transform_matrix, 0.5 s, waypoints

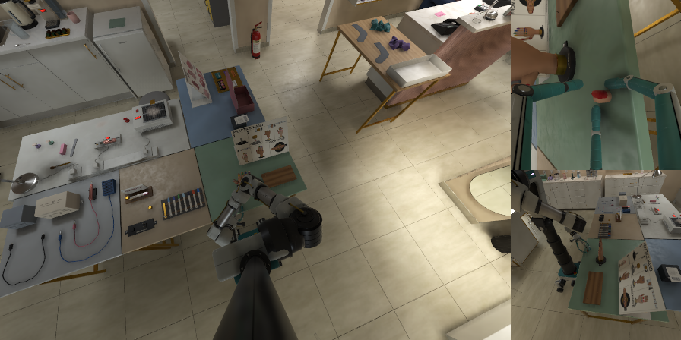R 309 -1 20, 67 -48 -57, -31 52 -80, 42, tips 0 -29 199, 23 8 196, -25 15 199. Base. Camera 30 -22 1235, 38 -13 -92, -34 -94 0
matrix: -0.679 -0.308 0.666 0.309 -0.707 0.520 -0.480 -0.001 -0.198 -0.797 -0.571 0.020; gripper: 0.042; thumb: 0.000 -0.029 0.199; index: 0.023 0.008 0.196; middle: -0.025 0.015 0.199
base: 0.000 0.000 0.000

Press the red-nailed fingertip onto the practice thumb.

matrix: -0.652 -0.533 0.539 0.302 -0.749 0.563 -0.350 -0.002 -0.117 -0.632 -0.766 0.046; gripper: 0.050; index: 0.030 0.019 0.199
